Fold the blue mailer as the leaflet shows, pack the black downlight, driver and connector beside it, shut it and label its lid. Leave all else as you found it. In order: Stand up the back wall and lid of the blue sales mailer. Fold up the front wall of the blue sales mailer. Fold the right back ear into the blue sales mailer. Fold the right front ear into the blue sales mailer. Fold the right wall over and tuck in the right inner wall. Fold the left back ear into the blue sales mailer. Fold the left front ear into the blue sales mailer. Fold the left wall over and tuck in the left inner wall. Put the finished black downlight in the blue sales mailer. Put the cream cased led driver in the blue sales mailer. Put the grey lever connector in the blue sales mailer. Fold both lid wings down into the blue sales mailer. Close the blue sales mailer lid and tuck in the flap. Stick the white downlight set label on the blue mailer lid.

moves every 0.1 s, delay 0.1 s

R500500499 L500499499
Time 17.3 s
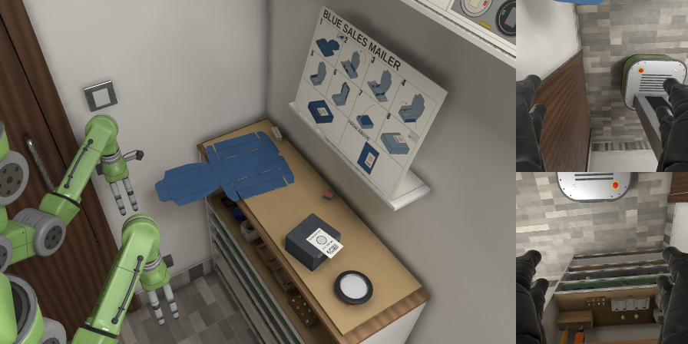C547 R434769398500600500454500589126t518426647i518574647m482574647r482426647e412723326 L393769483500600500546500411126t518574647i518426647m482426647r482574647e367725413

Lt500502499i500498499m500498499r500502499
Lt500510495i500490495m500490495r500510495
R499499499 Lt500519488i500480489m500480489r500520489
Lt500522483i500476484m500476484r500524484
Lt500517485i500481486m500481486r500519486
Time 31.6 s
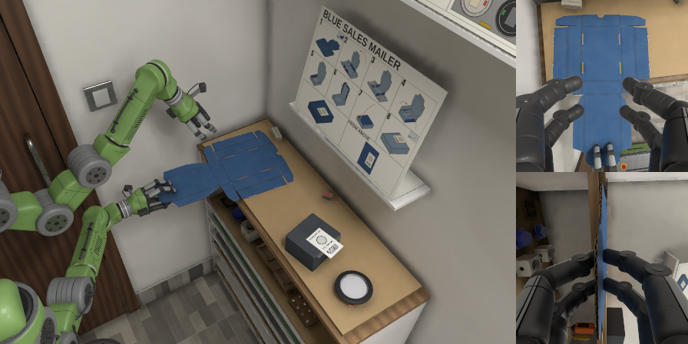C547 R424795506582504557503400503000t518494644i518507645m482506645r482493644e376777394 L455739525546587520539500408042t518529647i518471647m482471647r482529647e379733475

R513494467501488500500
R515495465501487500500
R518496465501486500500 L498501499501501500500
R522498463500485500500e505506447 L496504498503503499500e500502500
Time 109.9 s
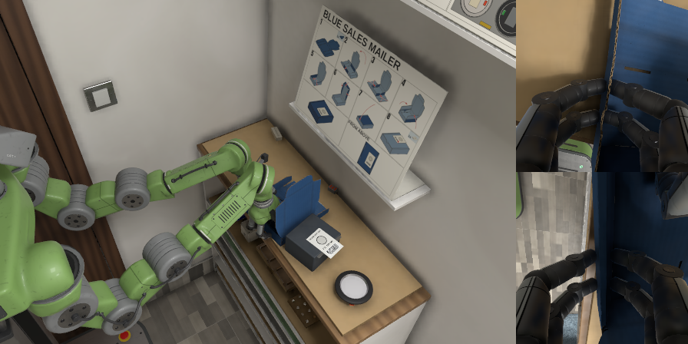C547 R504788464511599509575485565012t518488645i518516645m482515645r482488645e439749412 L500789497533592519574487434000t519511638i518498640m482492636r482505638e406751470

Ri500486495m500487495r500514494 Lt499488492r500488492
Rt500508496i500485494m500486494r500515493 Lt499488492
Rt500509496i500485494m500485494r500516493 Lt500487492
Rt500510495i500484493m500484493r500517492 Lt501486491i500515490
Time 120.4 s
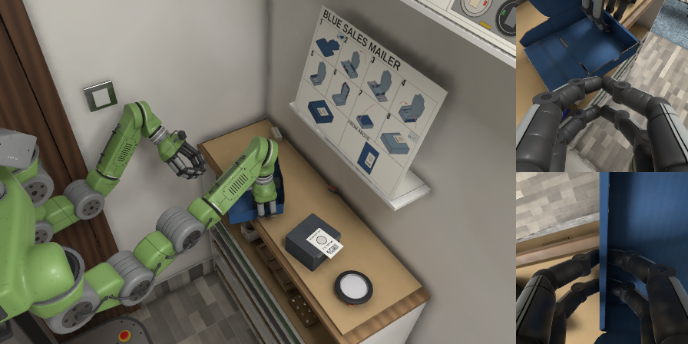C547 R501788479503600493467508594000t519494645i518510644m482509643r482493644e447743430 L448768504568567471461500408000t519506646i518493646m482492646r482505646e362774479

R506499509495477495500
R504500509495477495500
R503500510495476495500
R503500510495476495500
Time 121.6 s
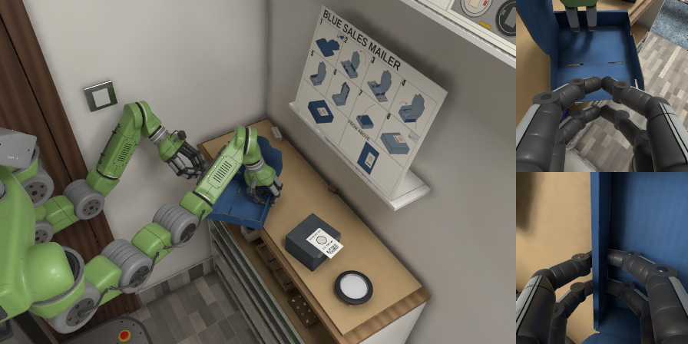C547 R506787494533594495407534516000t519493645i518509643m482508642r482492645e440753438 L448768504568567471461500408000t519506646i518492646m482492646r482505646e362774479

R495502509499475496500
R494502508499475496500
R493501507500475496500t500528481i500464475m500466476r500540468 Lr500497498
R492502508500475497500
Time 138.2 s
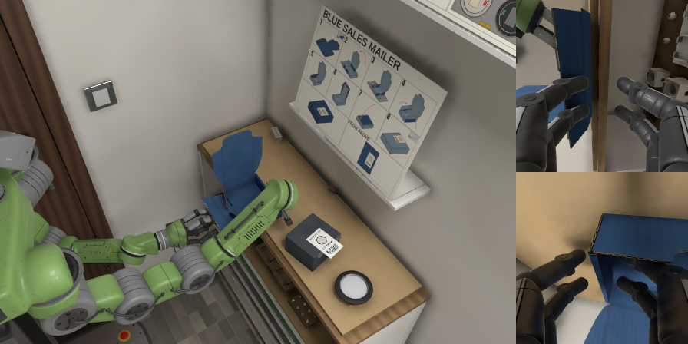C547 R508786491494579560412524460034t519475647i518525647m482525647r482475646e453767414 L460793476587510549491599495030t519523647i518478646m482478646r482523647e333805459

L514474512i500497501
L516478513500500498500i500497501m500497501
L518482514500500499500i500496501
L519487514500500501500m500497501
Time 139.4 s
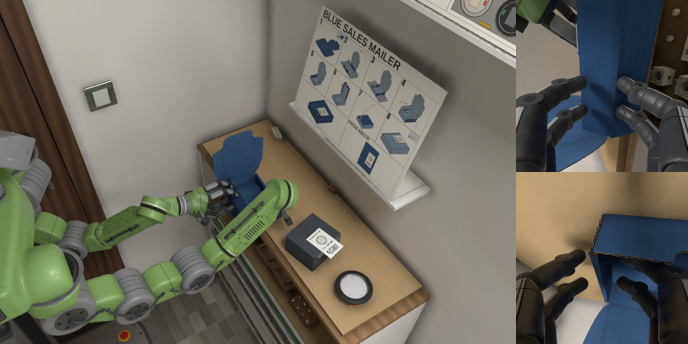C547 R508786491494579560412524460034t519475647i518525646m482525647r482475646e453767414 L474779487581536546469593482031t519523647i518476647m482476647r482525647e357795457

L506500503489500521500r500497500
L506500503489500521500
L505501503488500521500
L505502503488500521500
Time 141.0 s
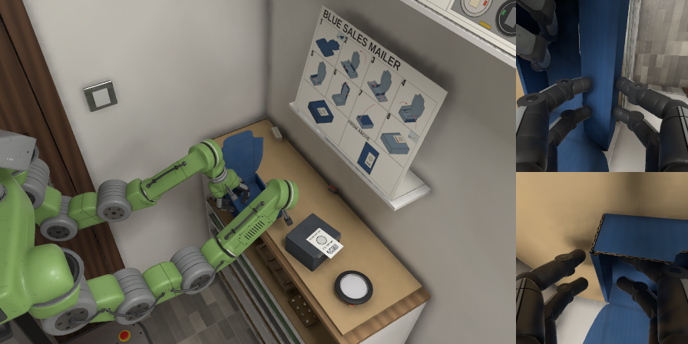C547 R508785491494579560412524460034t519475647i518525647m482525647r482475646e453767414 L478784489528594516417533454023t519522645i518483644m482482645r482521646e392760466

Ri500520502 Lt500499500i500500501m500501500r500495499
Li500498501m500499500r500496499
Lm500498501
L500503500499500502500t500497499i500501499m500501499r500493497
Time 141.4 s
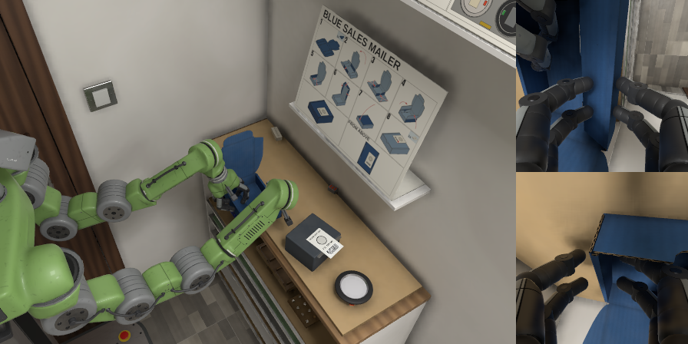C547 R508786491494579560412524460034t519475647i518525647m482525647r482475646e453767414 L478784489528594516417533454023t519522646i518483645m482483645r482521646e392760466

L500507500497500504500i500502499m500502500r500493498
R499511499 L500509500496500507500i500503499m500503499
L499509500496500508500r500495499
L499509499496500508500r500497499
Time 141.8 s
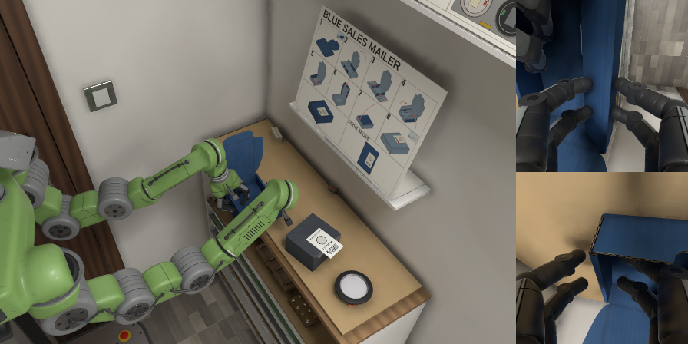C547 R508786491494579560412524460034t519475647i518525646m482525647r482475646e453767414 L478786488524596513416527453021t519520645i518483645m482482645r482518645e394757467

L498507499496500508500m500502500
Ri500520503 L498505499496500507500m500502500r500498500
L498503499496500507500
L498502499t500497500i500505499m500506499r500496499
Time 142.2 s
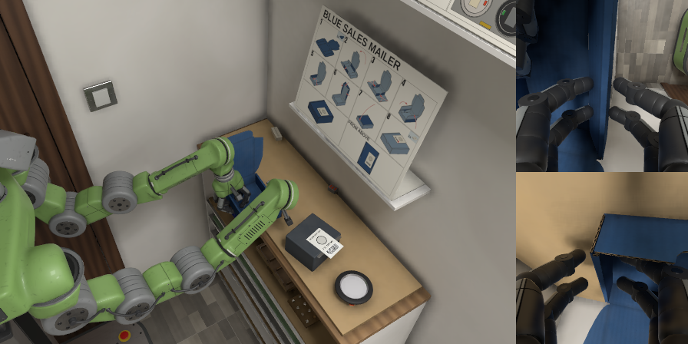C547 R508786491494579560412524460035t519475647i518526646m482525647r482475646e453767414 L477788488513599508414516452020t519519645i518483644m482483645r482515644e398752469

Lt500496500i500507499m500507499r500494499
Ri500519503 Lt500495499i500508498m500509498r500493498
R499500500500500500500 L499500500t500495499i500509498m500510497r500493498
Li500510496m500511496r500492497
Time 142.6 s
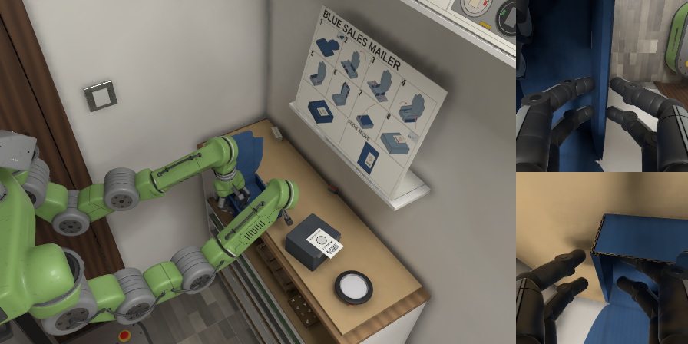C547 R508786491494579560412524460035t519475647i518526646m482525647r482475646e453767414 L477788488510599506413511451014t519515645i518485645m482485645r482512644e399750469

R499501500i500517503 Lt500496499i500511496m500511496r500490497
Ri500511501 Lt500495498m500512496r500488496
Ri500509501 Lt500494498i500512496m500513495r500487495
Ri500507501 Lt500494497i500513495m500514494r500486494
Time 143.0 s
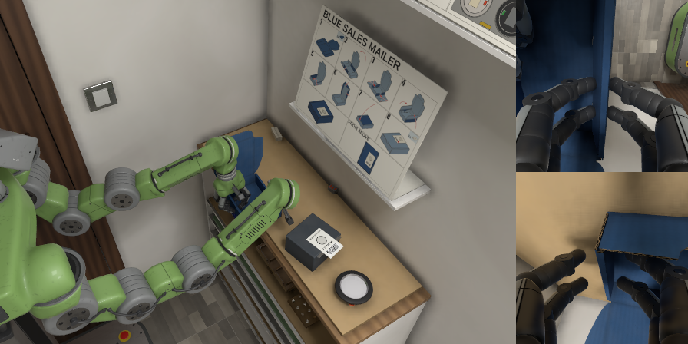C547 R509785491494579561412524460042t519475647i518533649m482525647r482475646e454766414 L477788488510599506413511451011t519514644i518487644m482486645r482512645e399750469

Ri500505501 Lt500493497i500513494m500514494r500485493
Ri500504500 Lt500492496i500515493m500515493r500484492
R497511499499500500500i500502500 L498501499i500516493m500517493r500483492
R496517499498500500500i500501500 L496501498t500491496i500517492m500518492r500482491
R497508497i500500501 L496501498499500501500t500490496i500518492m500519491r500481491
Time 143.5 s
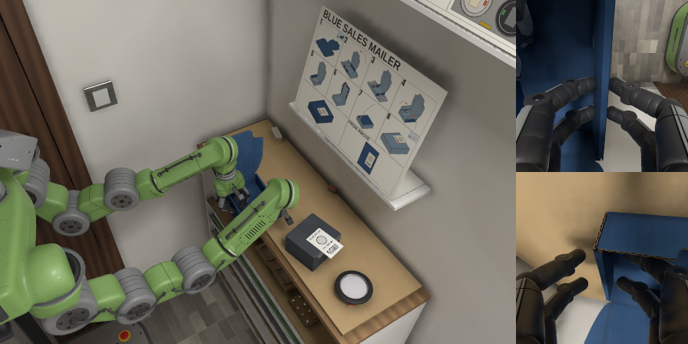C547 R509785491494579561412524460041t519475647i518532648m482525647r482475646e454766414 L477788488510599506413511451009t519513644i518488644m482487644r482512644e398750469

R499495494i500500502 Li500521490m500522489r500481490
R502487491i500501502 Lt500491496i500523489m500523489r500480490
R502482489i500500501 Lt500489494i500523488m500523488r500478488
R501481488i500496499 Lt500487494r500476487
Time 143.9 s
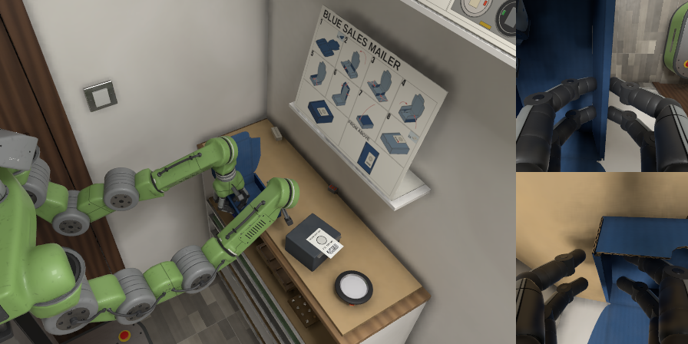C547 R509784489493580559411522459039t519475647i518530648m482525647r482475646e454765414 L476789487509599505413510451008t519513644i518488644m482488644r482512644e398750469

R501483489i500495498 L498499500t500486493i500523488m500523488r500474486
R501489493 Lt500485493m500524488r500474485
Lt500485492i500523487m500524487r500473484
R499499499
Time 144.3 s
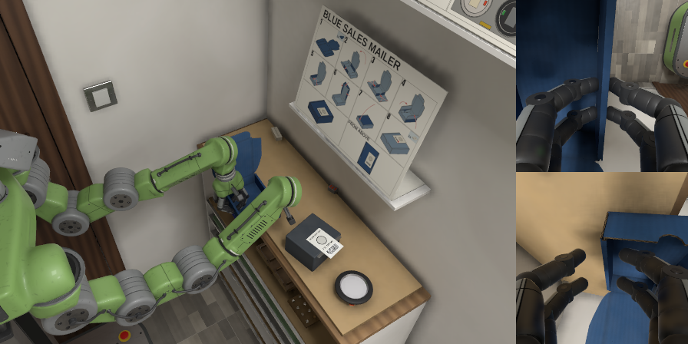C547 R510777485494580559412523459035t519475647i518526647m482525647r482475646e455763412 L476789487509599505413510451001t519510643i518493642m482492643r482508643e398750469

Lt500486492i500521488m500523487r500475484
Li500522487m500524486r500474484
Lt500485492i500523487m500525486r500473483
L498499500t500484491i500524486m500526485r500472482
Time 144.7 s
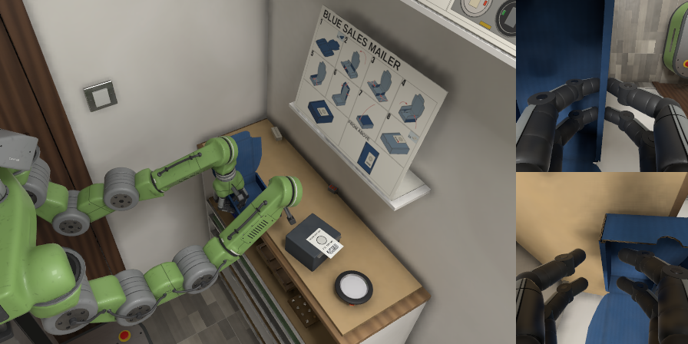C547 R510777485494580559412523459034t519475647i518525647m482525647r482475646e455763412 L476789487509599505413510451001t519509643i518493642m482492643r482508643e398750469

R498499501 L497498500i500525485m500527484r500471481
Lt500483490i500526484m500528483r500470480
R498499500 L498499499
Lt500481489i500527483m500529482r500468478
Li500528482m500530481r500467477
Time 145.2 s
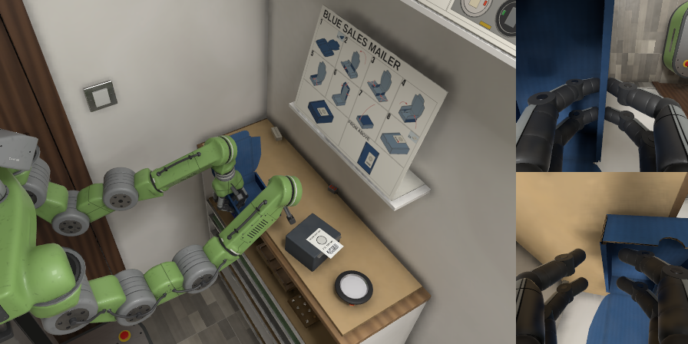C547 R509777485494580559412523459034t519475647i518525647m482525647r482475646e455763412 L475788487509599505413510451000t519509642i518493642m482492643r482508643e398750469

R497499494503504503500t500506500i500495500m500495500r500505500 L502500503t500485491i500524486m500525485r500472482
R493498484509514509500 L509500508t500490495i500516492m500518491r500480488
R490497476514521513500t500506500i500495500m500495500e493520485 L515499511500499499500t500494497i500510495m500512495r500485492e518501508
R489497475516521515500t500506500i500495500m500495500r500505500e483536471 L516499511500498499500t500497498i500507497m500509496r500488494e519500508
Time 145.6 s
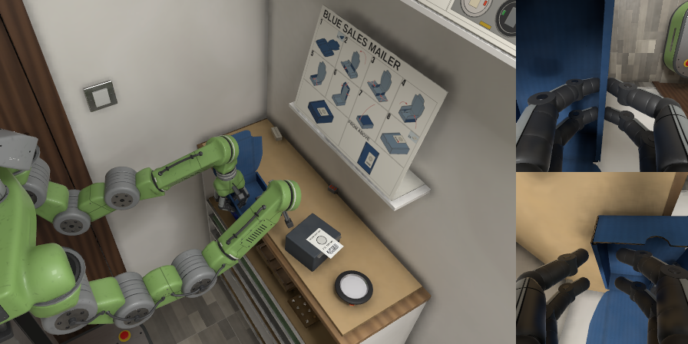C547 R508776482496575566406519473025t519481647i518522647m482521647r482479646e452770406 L478789490508600505413510451001t519510642i518493642m482491643r482508643e402749471

R487497481518517514500t500506500i500495500m500495500r500504500 L514498511t500498500i500504499m500506498r500491496
R485500487519512513500t500506500i500495500m500495500r500505500 L511499510t500499499i500502499m500505498r500493496
R485498497520504510500t500506500i500495500m500495500r500505500 L509498508501499499500t500499500i500501500m500504499r500494497
R482502508521494507500t500506500i500495500m500495500r500505500 L505500505i500501500m500503499r500495498
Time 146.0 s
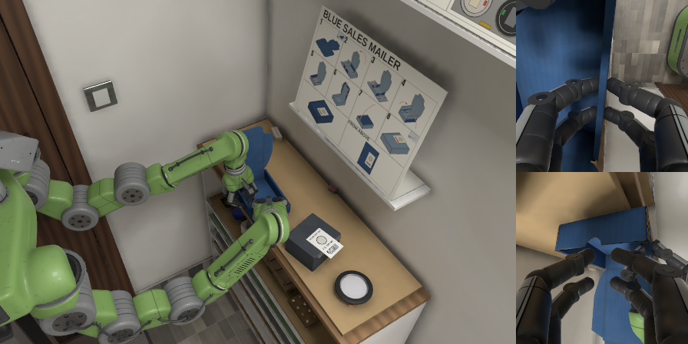C547 R504775475499559581400505496014t519487647i518517647m482516647r482483646e446781398 L484788493509600505414510450003t519511643i518492643m482490644r482508643e406748473

R484503513519490504500t500506500i500495500m500495500r500505500 Lt500500501i500501500r500496498
R491502509511493502500t500505500i500495500m500495500r500505500 Li500500499m500503499
Ri500495500m500495500r500505500 L499500500m500502499
Ri500495500m500495500r500505500 Lt500500499i500499500r500497498
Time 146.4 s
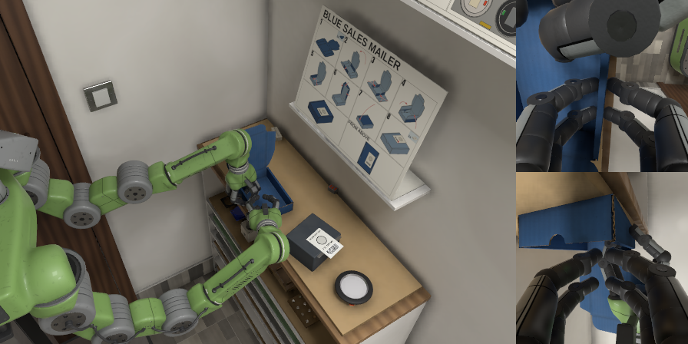C547 R499776479489538592401499488001t519494647i518511647m482510647r482489647e443788395 L485788495509599506415510449005t519512644i518491644m482489644r482509643e407747473

Ri500494500m500495500r500505500 Lt500496499i500504500m500506499r500493498
Rt500503499i500497499m500497499r500502499 Lt500497500i500506499m500508498r500494499
Rt500505497i500494497m500495497r500505497
Rt500504498i500495497m500495498r500504498
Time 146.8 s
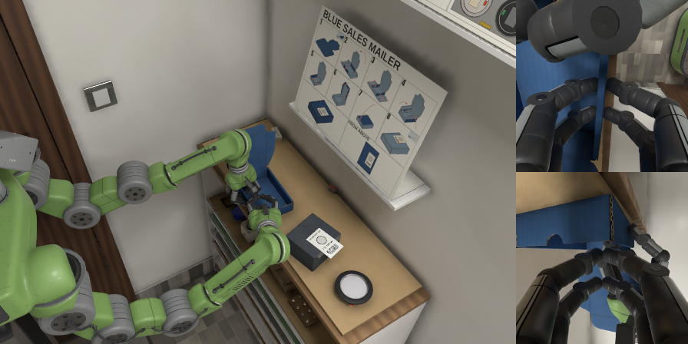C547 R499775479488538592401499488000t519495647i518508647m482506646r482493646e443788395 L485788495509599506415511449004t519511645i518492644m482490645r482509644e407747473

R499501500t500504498i500494497m500495498r500505498
R498506499t500504498
R498510499
R497511499 Lm500506498
R498512499
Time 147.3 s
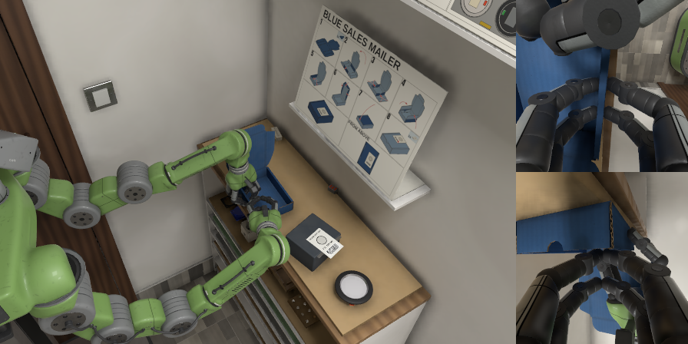C547 R498777479488538592401500487000t519495647i518507646m482506647r482493646e442789394 L485788495509599506415511449004t519511645i518492644m482490645r482509644e407747473

Ri500495498 Li500504499
Rt500505498i500493498m500494497r500506498
R501510501499500500500t500508496i500488495m500489495r500511495
Rt500509496i500487495r500512495 Li500503498
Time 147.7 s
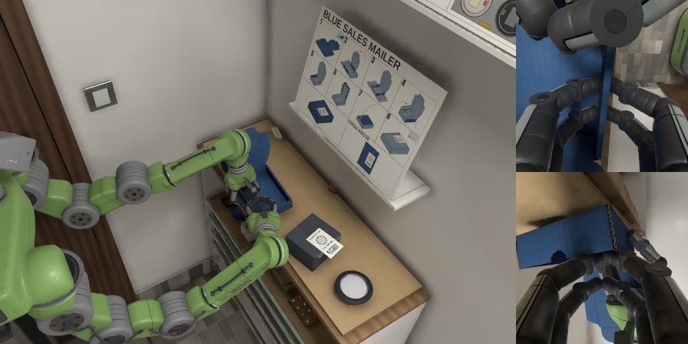C547 R498778478488537592401500487000t518496646i518508646m482506646r482493646e442789394 L485788495509599506415511449004t519511645i518492644m482490645r482509644e407747473

Rm500489495 Lr500493497
hold
R503505497t500503498i500492497m500493497r500506497 Lt500498499i500502499m500503498r500496498
R508496491t500480505i500516504m500518504r500483504 Lt500499500i500501500m500501500r500499500
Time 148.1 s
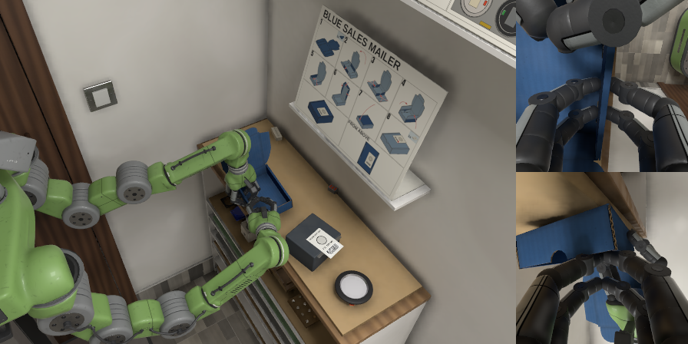C547 R498778478488537592401500487000t518496646i518508646m482505646r482494646e442789394 L485788495509599506415511449004t519511645i518492644m482490645r482509644e407747473

R515486484t500452504i500546504m500549504r500452504 Lt500501500i500499500m500499500r500501500
R519477478t500444501i500558500m500560500r500442500 Lt500502500i500498500m500499500r500502500
R517476480t500456495i500548495r500456496 Lt500503500i500498500m500498500r500503500
R508485489t500479495i500524495 Lt500503500i500497500m500497500r500503500
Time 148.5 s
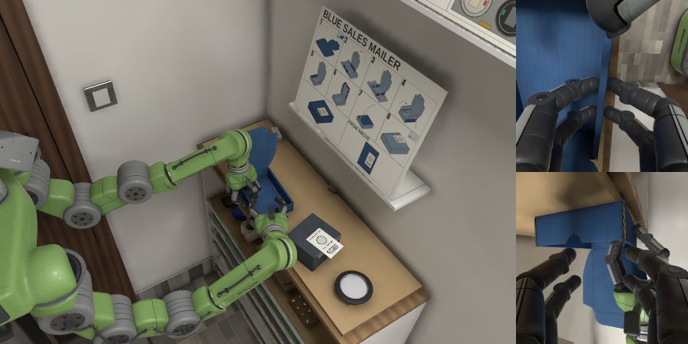C547 R504773473488538592401499488075t518454651i518544652m482545652r482455651e446785392 L486788495509599506415511449006t519513645i518491644m482488645r482510644e407747473

Ri500508498 L498493499t500509500i500490501m500490500r500510501
Rr500497499 L499482497t500514501i500483502m500485501r500516502
L497473494499498499500t500518501i500479502m500481501r500520502
L493471491500496497500t500519501i500478501m500480501r500521501
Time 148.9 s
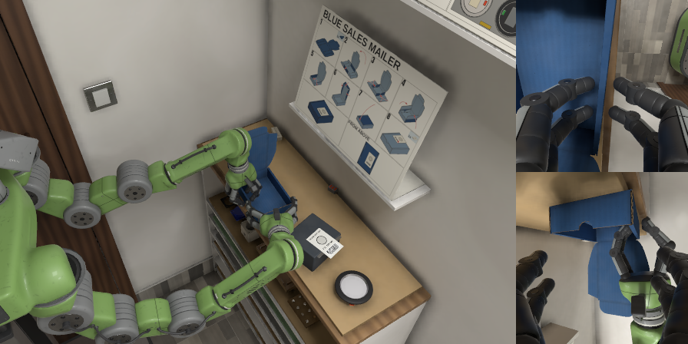C547 R506770470488538592401500487118t518433646i518568647m482567647r482434647e449783391 L485785494509599506415511449025t519522645i518481645m482480645r482519645e407745473

L488474489500493495500t500516501i500482501m500482501r500519501
L484477489500490492500i500488500
L480481489499487489500m500494500
L475485490500484486500
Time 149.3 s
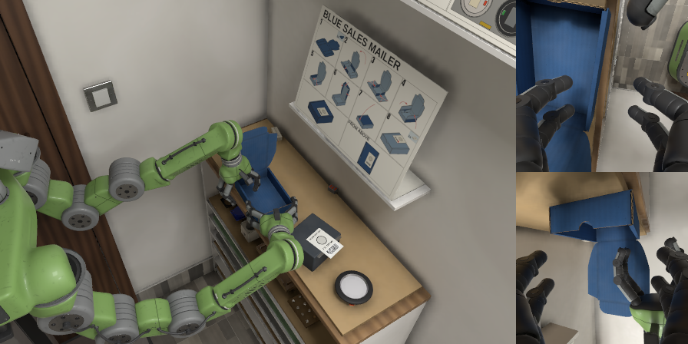C547 R506770470488538592401500487119t518433646i518567647m482567647r482434646e449783391 L481774490518598508423519439069t519543647i518458647m482457647r482543647e398744469

L471489492500480484500
L469492494499478483500
L473494496499481485500
L485498498499489492500
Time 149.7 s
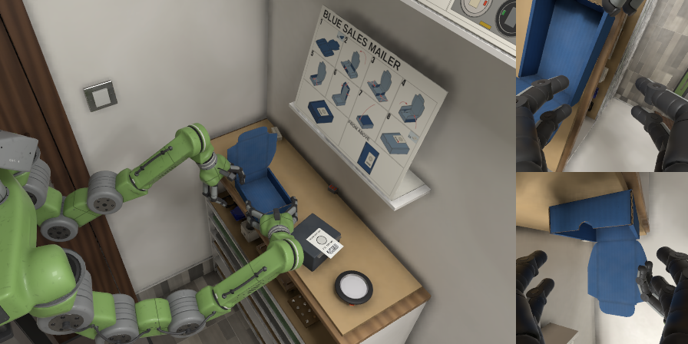C547 R506770470488538592401500487119t518433646i518567647m482567647r482434646e449783391 L470769486538591515449534421071t519544647i518456647m482456647r482544647e383756465

hold
hold
Le509511501
L498499500
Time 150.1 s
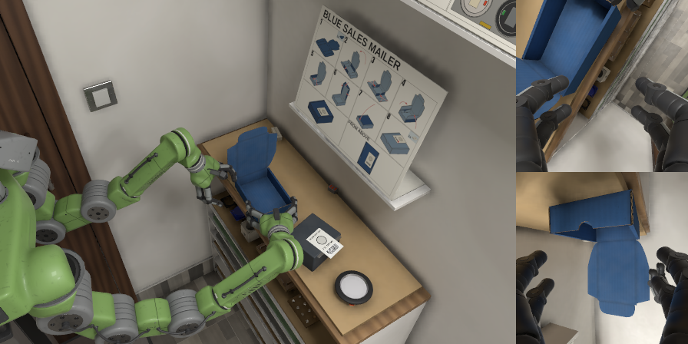C547 R506770470488538592401500487119t518433646i518567647m482567647r482434646e449783392 L469769486540590517455536418071t519544647i518456647m482456647r482544647e382759465

hold
hold
L499499500
R499496500e501496500 L499496500e505502500
